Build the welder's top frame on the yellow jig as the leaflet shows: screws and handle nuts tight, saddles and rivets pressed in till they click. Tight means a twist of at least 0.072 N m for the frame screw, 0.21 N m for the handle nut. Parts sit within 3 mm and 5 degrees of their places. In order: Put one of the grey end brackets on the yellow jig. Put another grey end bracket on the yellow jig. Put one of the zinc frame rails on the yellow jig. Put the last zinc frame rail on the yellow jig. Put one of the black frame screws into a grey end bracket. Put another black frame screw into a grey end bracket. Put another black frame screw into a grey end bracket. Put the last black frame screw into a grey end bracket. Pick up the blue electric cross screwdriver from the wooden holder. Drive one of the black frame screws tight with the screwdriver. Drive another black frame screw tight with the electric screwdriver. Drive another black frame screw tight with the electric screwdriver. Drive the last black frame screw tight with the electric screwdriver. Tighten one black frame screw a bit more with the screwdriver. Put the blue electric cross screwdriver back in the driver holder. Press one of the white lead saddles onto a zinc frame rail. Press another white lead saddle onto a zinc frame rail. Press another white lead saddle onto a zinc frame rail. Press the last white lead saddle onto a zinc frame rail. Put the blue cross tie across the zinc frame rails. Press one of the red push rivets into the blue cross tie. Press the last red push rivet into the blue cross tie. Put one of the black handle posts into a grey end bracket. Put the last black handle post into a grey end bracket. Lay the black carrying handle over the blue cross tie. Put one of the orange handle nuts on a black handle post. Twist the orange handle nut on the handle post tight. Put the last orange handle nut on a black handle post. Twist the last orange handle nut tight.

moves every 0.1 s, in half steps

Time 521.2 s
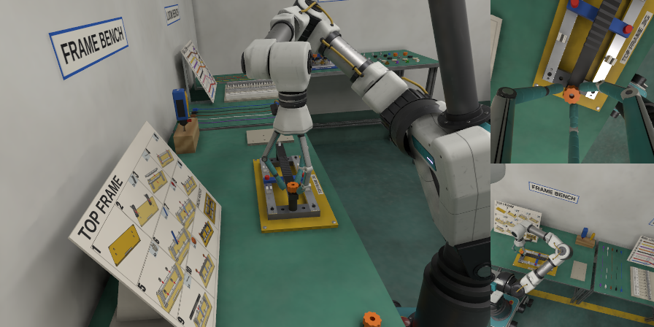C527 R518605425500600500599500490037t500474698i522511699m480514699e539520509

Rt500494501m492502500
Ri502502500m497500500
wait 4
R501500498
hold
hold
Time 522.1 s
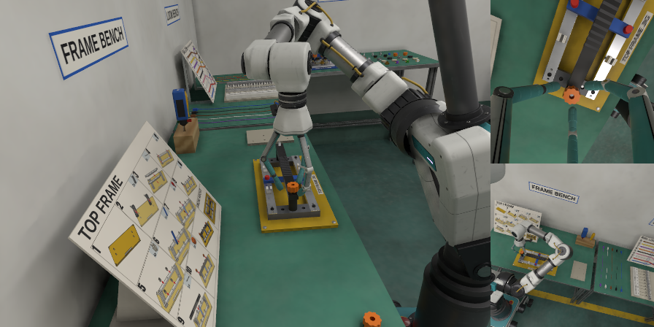C527 R518605425500600500599500490046t500471699i526514699m475515699e539520510

hold
R502492497
R502486497
R502476497
R503472495502498501500e497508505
R507472483502488501500e482516497
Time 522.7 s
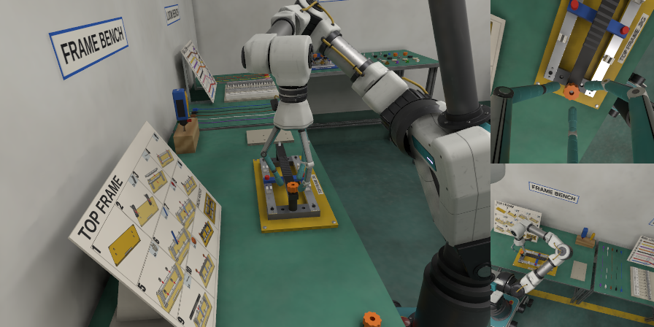C527 R519601425500600500600500490046t500471699i526514699m475515699e540520509

R512476466500476500500
R516482450500466500500
R520488441500460500500
R524498436500458500500
R522506435500456500500
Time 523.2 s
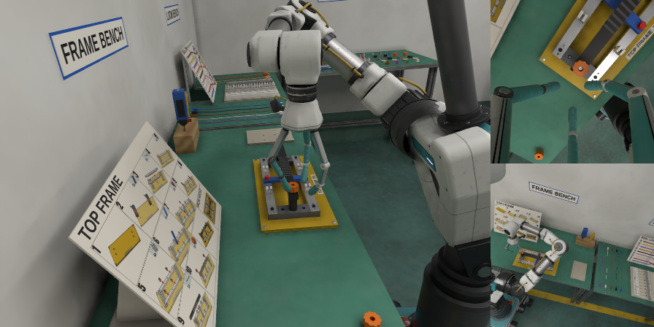C527 R522599413500600500598500518046t500471699i526514699m475515699e533520501

R522510435500456500500
R522510435500454500500
R522510435500456500500
R522512435500456500500e469506444
R522512435498456499500
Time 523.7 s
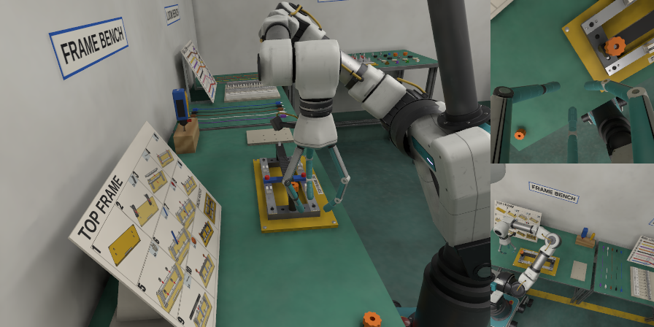C527 R525602400500600501588500547046t500471699i526514699m475515699e525521487

R522510435498454499500
R522510435500454500500
R521512436499456502500
R524512436499456502500
R521512436500456500500
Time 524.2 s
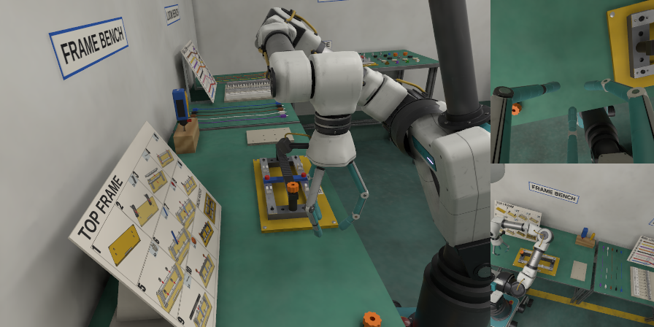C527 R530605384500600500564500577046t500471699i526514699m475515699e519523472

R522512435500456500500
R522512435500456500500e484516437
R522512435498456499500
R522510435498456499500
R522512435500454500500
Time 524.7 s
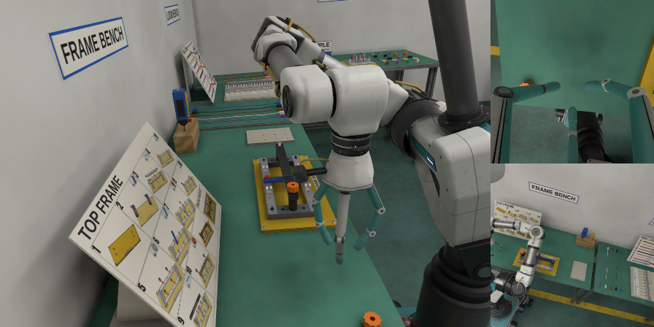C527 R534608370501600501534499594046t500471699i526514699m475515699e515526457

R522512435499454502500
R522510435499456502500e496516440
R522510437499456502500e505506442
R520512441500458500500
R518514444500460500500
